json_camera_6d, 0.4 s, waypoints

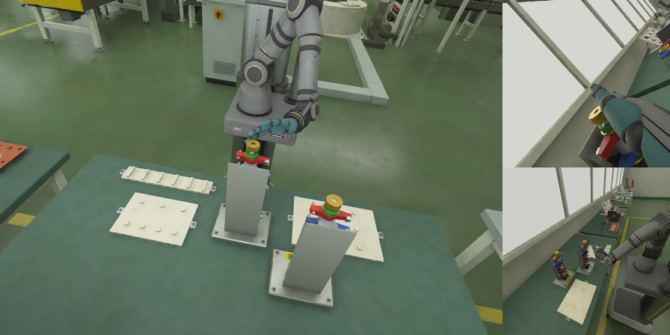R 79 -61 676, 7 67 -74, -99 -2 -12, 24, tips 46 87 63, 22 121 81, 3 127 87. Base. Camera 721, 10 -74 -66
{"arm": {"position": [0.079, -0.061, 0.676], "rotation": [0.098, -0.740, -0.665, -0.993, -0.025, -0.119], "gripper": 0.024, "thumb": [0.046, 0.087, 0.063], "index": [0.022, 0.121, 0.081], "middle": [0.003, 0.127, 0.087]}, "base": [0.000, 0.000, 0.000]}

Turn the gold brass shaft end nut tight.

{"arm": {"position": [0.034, -0.024, 0.629], "rotation": [0.098, -0.740, -0.665, -0.993, -0.025, -0.118], "gripper": 0.025, "thumb": [0.047, 0.087, 0.063], "index": [0.022, 0.120, 0.082], "middle": [0.003, 0.130, 0.085]}, "base": [0.001, -0.001, 0.000]}
